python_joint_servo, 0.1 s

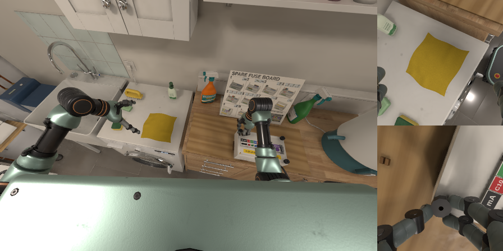R joints 10 11 99 12 -108 169, 464 -292 98, 0 0 -100, -97 -23 0, 13, tips 0 -16 145, 12 17 147, -12 10 144. L joints -3 51 130 61 -84 49, 438 270 257, 35 -32 -88, -92 -32 -25, 126, tips 0 75 145, 12 -74 147, -12 -74 147. Torso joints 926. Base. Camera 118 3 760, 49 1 -87, 3 -100 0
right.servo_j([0.172, 0.189, 1.725, 0.201, -1.890, 2.942])
right.gripper.move(0.013)
right.move_thumb(0.000, -0.016, 0.145)
right.move_index(0.012, 0.017, 0.147)
right.move_middle(-0.012, 0.010, 0.144)
left.servo_j([-0.048, 0.889, 2.277, 1.071, -1.461, 0.863])
left.gripper.move(0.126)
left.move_thumb(0.000, 0.075, 0.145)
left.move_index(0.012, -0.074, 0.147)
left.move_middle(-0.012, -0.074, 0.147)
torso.move(0.926)
base.move(0.000, 0.000, 0.000)

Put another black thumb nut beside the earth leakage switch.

right.servo_j([0.177, 0.203, 1.717, 0.216, -1.887, 2.882])
right.gripper.move(0.000)
right.move_thumb(0.000, -0.015, 0.145)
right.move_index(0.012, 0.016, 0.147)
right.move_middle(-0.012, 0.009, 0.144)
left.servo_j([-0.045, 0.883, 2.277, 1.068, -1.468, 0.861])
